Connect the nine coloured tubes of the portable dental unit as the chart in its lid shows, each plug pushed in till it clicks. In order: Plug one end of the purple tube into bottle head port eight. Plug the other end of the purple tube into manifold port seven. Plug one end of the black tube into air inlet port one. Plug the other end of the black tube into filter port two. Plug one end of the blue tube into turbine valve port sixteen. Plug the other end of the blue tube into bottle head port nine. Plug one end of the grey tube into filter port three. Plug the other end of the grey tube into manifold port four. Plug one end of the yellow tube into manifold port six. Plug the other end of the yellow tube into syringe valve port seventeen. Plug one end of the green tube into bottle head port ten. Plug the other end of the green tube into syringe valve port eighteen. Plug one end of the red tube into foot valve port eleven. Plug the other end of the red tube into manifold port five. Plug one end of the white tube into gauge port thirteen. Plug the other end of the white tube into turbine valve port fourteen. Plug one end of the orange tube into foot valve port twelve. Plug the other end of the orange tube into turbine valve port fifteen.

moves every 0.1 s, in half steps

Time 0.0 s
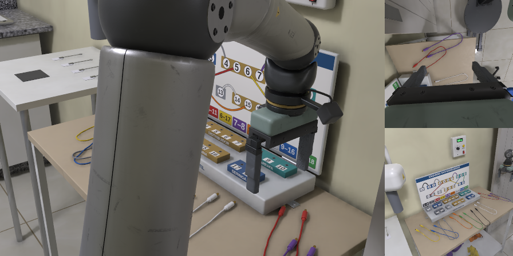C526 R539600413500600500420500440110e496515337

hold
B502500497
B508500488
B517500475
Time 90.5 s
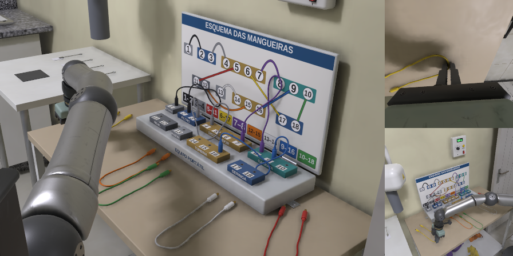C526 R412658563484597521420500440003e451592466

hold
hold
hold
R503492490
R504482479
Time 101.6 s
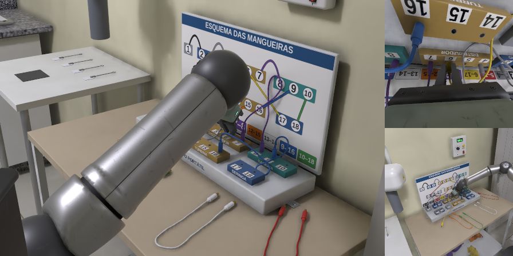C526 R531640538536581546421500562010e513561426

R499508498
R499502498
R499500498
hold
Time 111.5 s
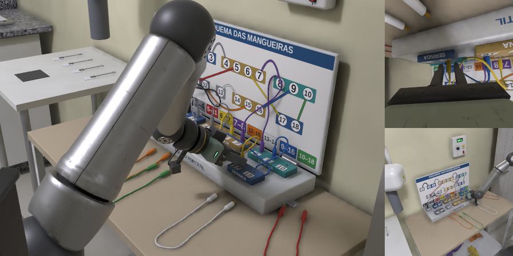C526 R534639497578554531462500593024e498540420

hold
R496494498500500500504
R486480495e495488486
R475466491
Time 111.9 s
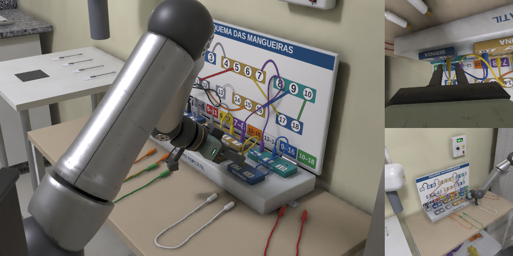C526 R532636497578554531463500593028e497539418

R466456488497498500500
R457454490484486495500
R454458493465468487500
R452466494449454479500
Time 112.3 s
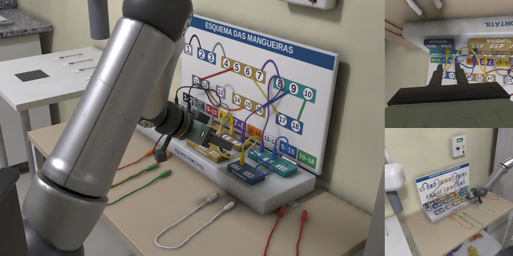C526 R524628495577554534452515586028e489531413

R451474495439446474500
R450484498437444470500
R450490501436442469500e473484491
R450494501437442468500
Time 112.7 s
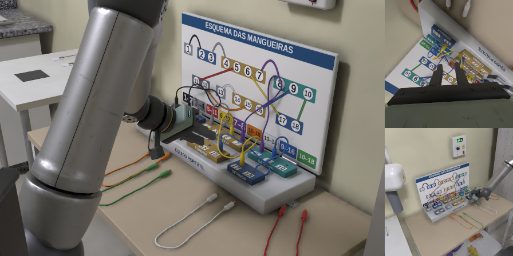C526 R512623494573555541432565534028e481525409

R450498501439442466500
R448502502440440465500
R448504502442440464500
R450506501442440461500
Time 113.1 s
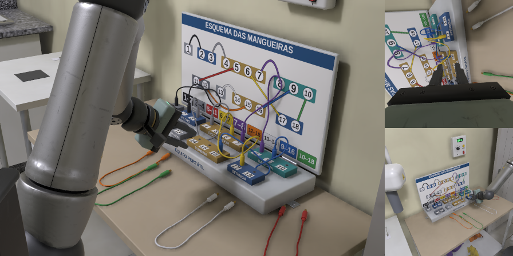C526 R501623494568556547447582478028e475523408

R448510502442440461500
R450514503444440460500
R451518502447440457500e493504513
R453520501449440456500e495506516
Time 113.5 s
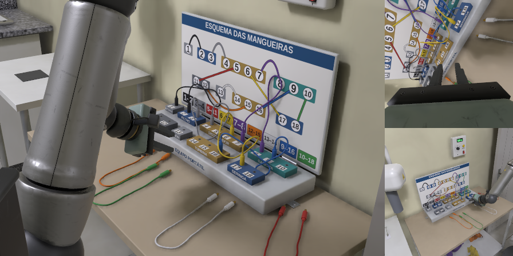C526 R489627495562557554503567426028e471522410

R454524503447440455500e491506517
R457526503449440453500e489508521
R460530503451440452500e491510525
R462538504455442454500
